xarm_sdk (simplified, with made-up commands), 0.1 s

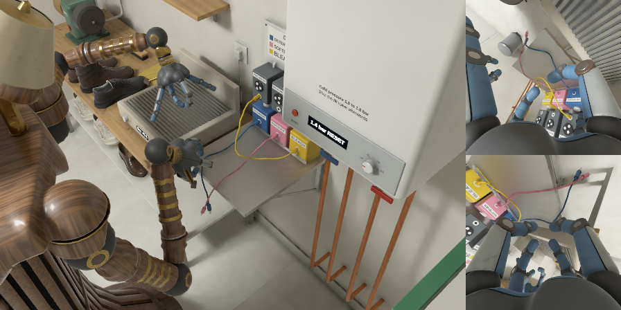R 508 137 1006, 55 36 -75, -60 79 -6, 40, tips 0 -30 179, 30 0 179, 0 30 179, -29 0 179. L 575 385 1061, 9 -49 -86, -16 85 -50, 29, tips 0 24 163, 144 0 160, 0 -24 163, -146 0 158. Base. Camera 144 -917 2115, 31 64 -70, 88 -47 -4
right.set_servo_cartesian([507.8, 136.6, 1006.0, -175.1, 40.9, -139.5])
right.set_gripper_position(176)
right.move_thumb(0.0, -30.0, 178.7)
right.move_index(29.9, 0.2, 178.7)
right.move_middle(0.2, 30.0, 179.0)
right.move_ring(-29.3, 0.0, 178.5)
left.set_servo_cartesian([575.1, 385.3, 1061.4, -149.8, 0.0, -169.2])
left.set_gripper_position(124)
left.move_thumb(0.0, 24.0, 162.7)
left.move_index(143.6, 0.1, 159.8)
left.move_middle(0.1, -24.1, 162.7)
left.move_ring(-145.7, -0.2, 157.8)
base.move(0.0, 0.0, 0.0)

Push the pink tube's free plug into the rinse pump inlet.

right.set_servo_cartesian([494.5, 131.0, 997.0, -179.8, 39.1, -146.1])
right.set_gripper_position(177)
right.move_index(30.0, 0.3, 178.7)
right.move_middle(0.2, 30.3, 179.2)
right.move_ring(-29.3, 0.0, 178.4)
left.set_servo_cartesian([575.0, 385.2, 1061.5, -149.8, 0.0, -169.2])
left.set_gripper_position(125)
left.move_thumb(0.0, 23.9, 162.7)
left.move_index(146.4, 0.1, 157.4)
left.move_middle(0.1, -24.3, 162.7)
left.move_ring(-145.1, -0.2, 158.1)
base.move(0.0, -0.1, 0.0)
